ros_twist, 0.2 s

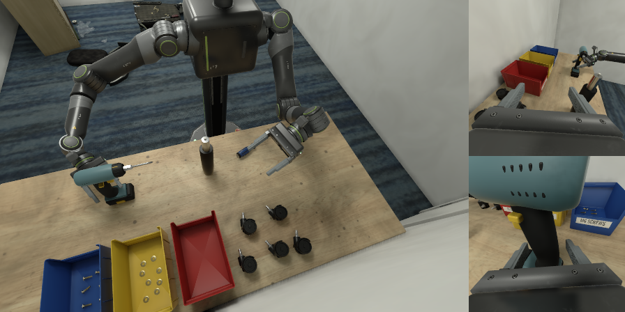R 543 -568 88, 84 39 -38, 42 -91 1, 76. L 652 -54 274, 25 -91 -34, -97 -26 0, 90. Camera 908 -259 841, -45 20 -87, 30 95 6

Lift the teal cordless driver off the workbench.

right_twist: {linear: {x: 0.013, y: 0.007, z: -0.008}, angular: {x: 0.00, y: 0.00, z: 0.00}}
right_gripper: {position: 0.076}
left_twist: {linear: {x: 0.000, y: 0.000, z: 0.000}, angular: {x: 0.00, y: 0.00, z: 0.00}}
left_gripper: {position: 0.090}
